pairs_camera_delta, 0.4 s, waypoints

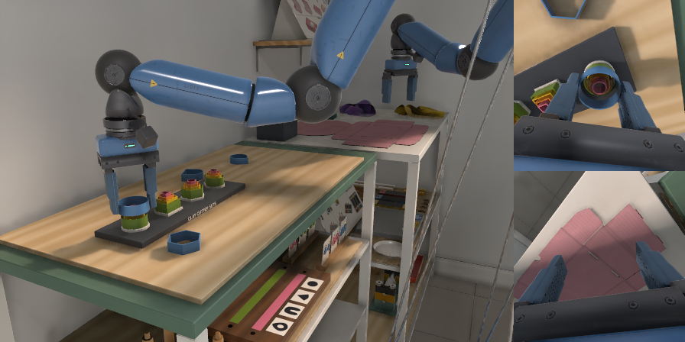R 462 -238 1438, 2 96 28, -89 15 -43, 94. L -218 56 778, 2 96 28, -89 14 -43, 54. Base. Camera 335, -2 -96 -28

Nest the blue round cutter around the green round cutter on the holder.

R: position x=+0 y=+0 z=+0 | L: position x=+0 y=+25 z=+8 rotation rx=+0.0 ry=+0.0 rz=+0.1 grip=-5 | base forward=+0 left=+0 turn_left=+0.0
